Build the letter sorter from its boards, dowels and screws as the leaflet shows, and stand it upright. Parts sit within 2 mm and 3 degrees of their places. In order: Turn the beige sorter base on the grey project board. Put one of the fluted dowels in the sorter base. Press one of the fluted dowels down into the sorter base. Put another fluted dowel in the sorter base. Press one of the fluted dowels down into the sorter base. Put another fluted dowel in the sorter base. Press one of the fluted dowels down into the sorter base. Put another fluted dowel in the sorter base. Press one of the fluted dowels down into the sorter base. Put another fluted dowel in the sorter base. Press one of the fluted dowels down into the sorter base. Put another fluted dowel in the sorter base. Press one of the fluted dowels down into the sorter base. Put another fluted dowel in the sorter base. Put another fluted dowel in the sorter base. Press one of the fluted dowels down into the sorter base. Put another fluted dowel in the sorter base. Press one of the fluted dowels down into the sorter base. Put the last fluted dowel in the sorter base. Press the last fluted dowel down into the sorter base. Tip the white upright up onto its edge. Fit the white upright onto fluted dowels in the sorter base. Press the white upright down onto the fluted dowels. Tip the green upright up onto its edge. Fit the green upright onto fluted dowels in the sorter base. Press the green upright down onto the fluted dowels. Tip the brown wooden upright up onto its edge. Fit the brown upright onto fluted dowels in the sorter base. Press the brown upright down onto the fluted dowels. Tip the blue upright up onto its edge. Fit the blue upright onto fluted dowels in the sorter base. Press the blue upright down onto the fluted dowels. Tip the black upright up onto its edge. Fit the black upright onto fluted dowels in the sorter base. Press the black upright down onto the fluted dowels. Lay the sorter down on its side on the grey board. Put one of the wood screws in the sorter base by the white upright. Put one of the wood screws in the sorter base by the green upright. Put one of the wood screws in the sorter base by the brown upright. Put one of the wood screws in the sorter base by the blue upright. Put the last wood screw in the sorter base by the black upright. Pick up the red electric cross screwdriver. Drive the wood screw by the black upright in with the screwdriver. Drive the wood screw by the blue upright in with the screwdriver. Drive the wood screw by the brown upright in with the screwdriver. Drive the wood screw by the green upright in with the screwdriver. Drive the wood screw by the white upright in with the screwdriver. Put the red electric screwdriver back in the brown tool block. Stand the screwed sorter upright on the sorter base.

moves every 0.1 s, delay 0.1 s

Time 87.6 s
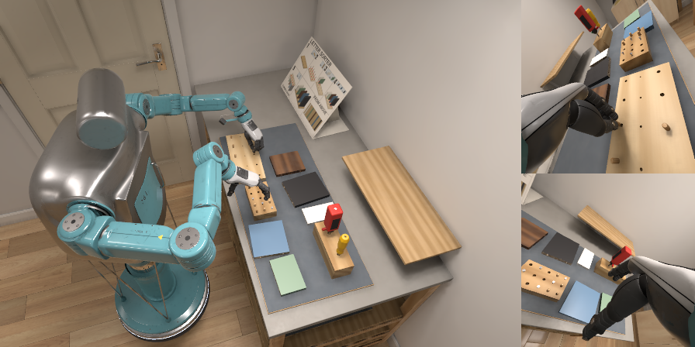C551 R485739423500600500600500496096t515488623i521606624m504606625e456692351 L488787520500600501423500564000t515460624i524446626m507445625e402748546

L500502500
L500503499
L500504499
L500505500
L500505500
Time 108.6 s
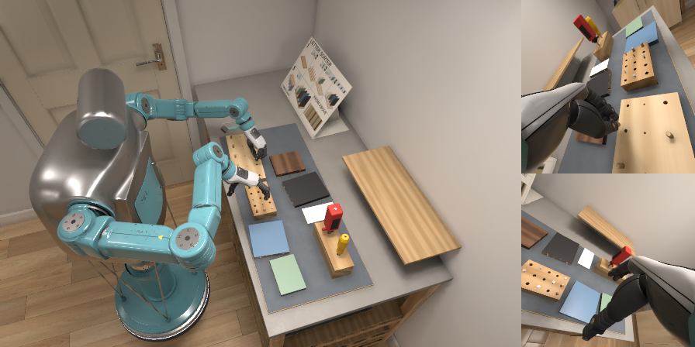C551 R485739424500600500600500496096t515488623i521606624m504606625e456692351 L492783504501600500423500564000t515462624i524447626m507447625e408752541

L500508501
L500504500
hold
hold
hold
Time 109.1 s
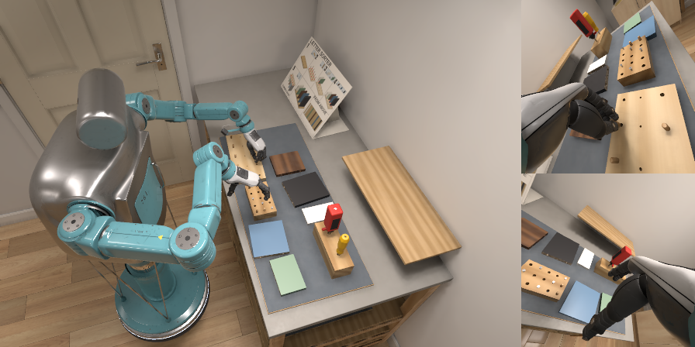C551 R485739423500600500600500496096t515488623i521606624m504606625e456692351 L491788505500600500423500564000t515462624i524447626m507447625e407753540

L500501499
L500502499
L500503499
L500504499
L500505499
L500505500
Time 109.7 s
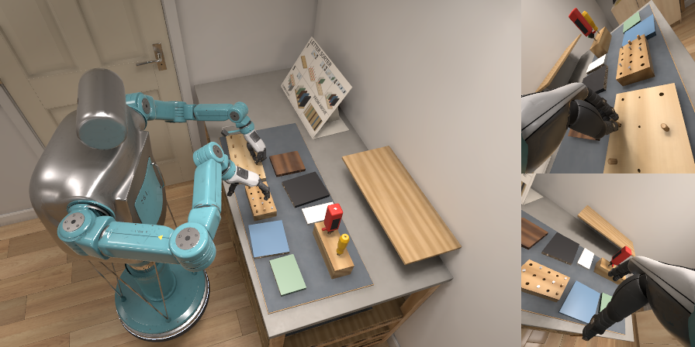C551 R485739423500600500600500496096t515488623i521606624m504606625e456692351 L491789505500600500423500564000t515462624i524447626m507447625e407754540

L500504500
hold
L500501500
hold
Lt501500500i500499500m500498500
Lt501504500i500494500m500494500
Lt501506500i501489500m500492500
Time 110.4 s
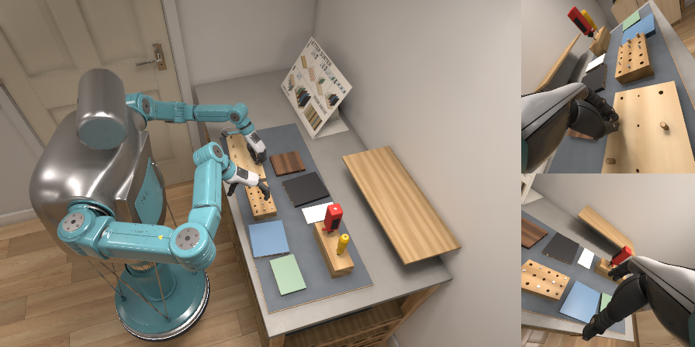C551 R485739423500600500600500496096t515488623i521606624m504606625e456692351 L491790505500600500423500564000t515462624i524447626m507447625e406754539

Li500492499m500493500
Lt500503500
hold
hold
L500499500
L500492500
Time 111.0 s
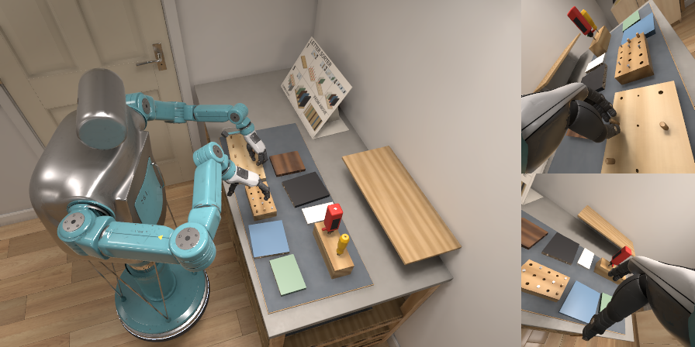C551 R485739423500600500600500496096t515488623i521606624m504606625e456692351 L491790505500600500423500564015t515468624i524438625m507438625e406754539

L501485499
L503488498
L505496496
L507502494
L508504494
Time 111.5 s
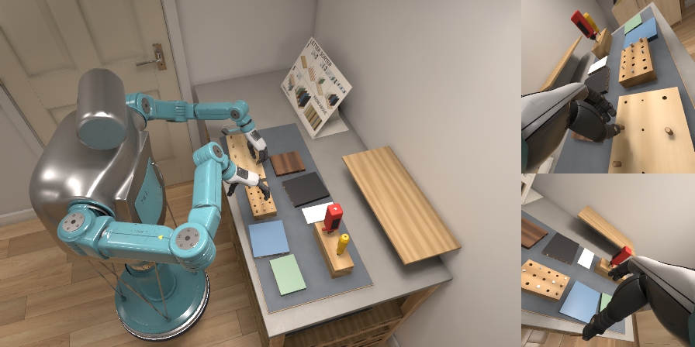C551 R485739423500600500600500496096t515488623i521606624m504606625e456692351 L492786504500600500423500564015t515468624i524438625m507438625e408753540

L505508496
L502510499
L499512501
L499514501
L499514501
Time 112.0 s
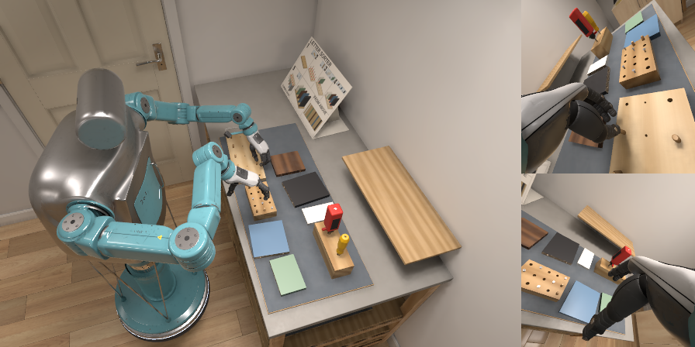C551 R485739423500600500600500496096t515488623i521606624m504606625e456692351 L495788502501600500423500564015t516468624i524438625m507438625e410754538

L499514501
hold
L499511500t499501501
L500503500499501501500
L500495500t499501501
